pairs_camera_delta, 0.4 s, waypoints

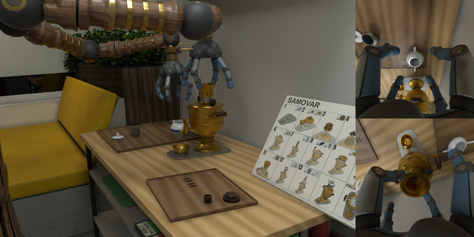R 118 -144 1372, 4 98 22, 63 -19 75, 75, tips 0 -47 178, 116 0 177, 1 48 178, -115 0 177. L -19 -110 1656, 4 98 22, 34 -22 92, 110, tips 0 65 179, 65 0 179, 0 -65 179, -65 0 179. Base. Camera 451, -4 -98 -22

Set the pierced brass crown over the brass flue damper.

R: position x=+1 y=+15 z=+4 rotation rx=+0.1 ry=+0.8 rz=+0.1 grip=-14 thumb thumb_x=+0 thumb_y=+14 thumb_z=-5 index index_x=+1 index_y=+0 index_z=+0 middle middle_x=+0 middle_y=-21 middle_z=-7 ring ring_x=-1 ring_y=+0 ring_z=+0 | L: position x=+10 y=+33 z=-11 rotation rx=+0.1 ry=-0.6 rz=+0.1 grip=-1 thumb thumb_x=+0 thumb_y=+0 thumb_z=+0 index index_x=+0 index_y=+0 index_z=+0 middle middle_x=+0 middle_y=+0 middle_z=+0 ring ring_x=+0 ring_y=+0 ring_z=+0 | base forward=+0 left=+0 turn_left=+0.0
